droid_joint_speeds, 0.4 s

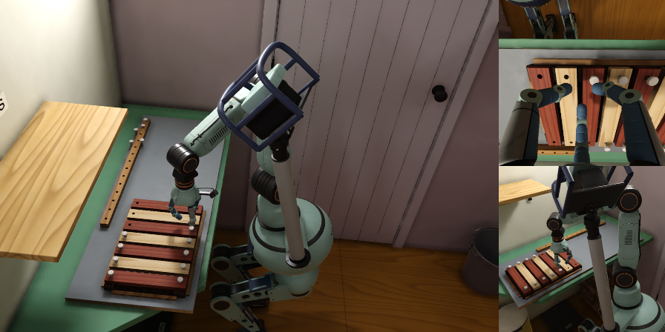R joints -36 -14 119 -8 66 -15, 273 171 97, -4 -1 -100, 58 81 -3, 36, tips 0 -26 146, 22 13 146, -22 13 147. Torso joints 56. Base. Camera 182 1256 1262, -7 -76 -65, -100 3 6

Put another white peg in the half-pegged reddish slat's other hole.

[0.81, 0.01, -0.09, 0.16, -0.02, -0.86, 0.75, 0.000, -0.001, 0.002, 0.000, 0.000, 0.000, 0.000, 0.000, 0.000, 0.000, 0.000, 0.000, 0.000]
